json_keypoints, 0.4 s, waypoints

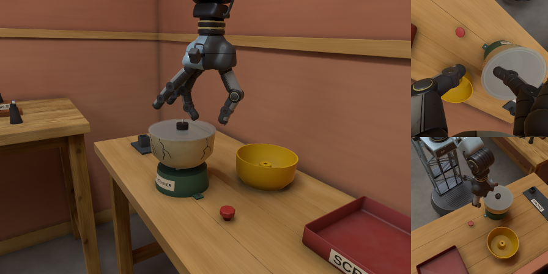R 685 -116 244, 0 0 -100, -37 93 0, 52, tips 0 -38 176, 30 125 157, 0 37 178, -30 125 157. Camera 225 -577 420, 66 67 -34, 72 -69 3
{"arm": {"points": [685.3, -115.7, 364.1, 698.4, -149.3, 244.2, 671.6, -82.7, 244.1], "thumb": [0.0, -38.4, 175.6], "index": [30.3, 124.6, 156.9], "middle": [0.0, 36.6, 178.2], "ring": [-30.3, 124.7, 156.7]}}

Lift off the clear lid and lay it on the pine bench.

{"arm": {"points": [695.7, -36.1, 365.3, 686.6, -71.2, 245.4, 703.8, -1.5, 245.2], "index": [30.3, 124.7, 156.8], "middle": [0.0, 37.1, 177.9]}}
